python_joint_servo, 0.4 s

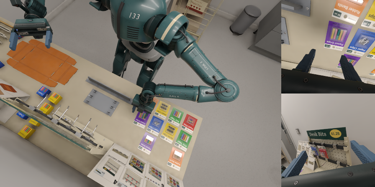R joints 83 76 -83 127 33 -1 -125, 483 -149 411, 65 76 1, 76 -65 1, 110. L joints 76 80 -104 138 51 -70 80, 330 301 99, 27 6 -96, -24 97 -1, 63. Torso joints 436. Base. Camera 542 391 878, -36 -19 -91, -63 77 9
right.servo_j([1.445, 1.334, -1.441, 2.217, 0.583, -0.021, -2.180])
right.gripper.move(0.110)
left.servo_j([1.335, 1.395, -1.813, 2.405, 0.892, -1.223, 1.399])
left.gripper.move(0.063)
torso.move(0.436)
base.move(0.000, 0.000, 0.000)

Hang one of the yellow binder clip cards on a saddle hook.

right.servo_j([1.445, 1.334, -1.440, 2.217, 0.583, -0.023, -2.180])
left.servo_j([1.253, 1.636, -1.842, 2.382, 1.149, -1.163, 1.075])
left.gripper.move(0.066)
